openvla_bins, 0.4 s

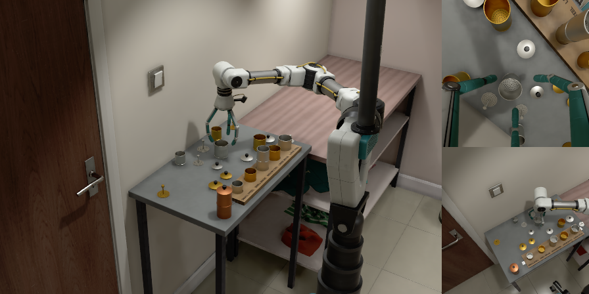R 15 -36 2286, 0 87 50, -30 48 -83, 88, tips 0 -50 200, 43 25 200, -44 25 200. Base. Camera 1223, 0 -86 -51

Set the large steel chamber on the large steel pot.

125 129 132 128 129 128 128 128 128 128 128 128 128 128 128 128 128 128 128
